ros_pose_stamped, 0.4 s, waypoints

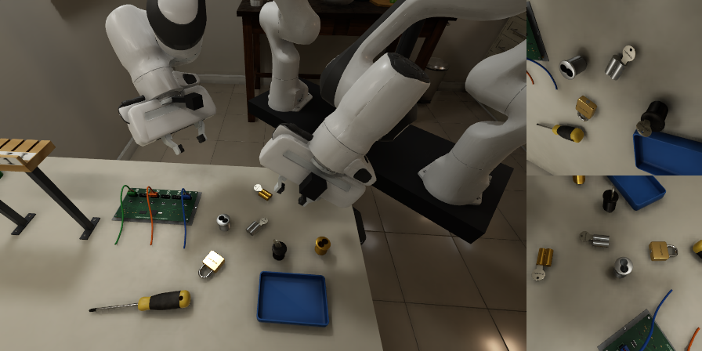R 659 -124 994, 3 65 -76, 98 12 15, 52. L 587 126 968, 43 -28 -86, -48 73 -48, 44. Camera 845 304 1356, -47 -48 -74, -71 70 0
right_pose: {position: {x: 0.6586, y: -0.1244, z: 0.9944}, orientation: {x: -0.604, y: -0.719, z: -0.275, w: 0.207}}
right_gripper: {position: 0.0520}
left_pose: {position: {x: 0.5875, y: 0.1263, z: 0.9685}, orientation: {x: -0.300, y: 0.917, z: -0.207, w: 0.165}}
left_gripper: {position: 0.0440}

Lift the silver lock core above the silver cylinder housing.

right_pose: {position: {x: 0.7099, y: -0.0868, z: 0.9492}, orientation: {x: -0.594, y: -0.742, z: -0.216, w: 0.224}}
left_pose: {position: {x: 0.6032, y: 0.0551, z: 0.9221}, orientation: {x: -0.133, y: 0.959, z: -0.071, w: 0.241}}
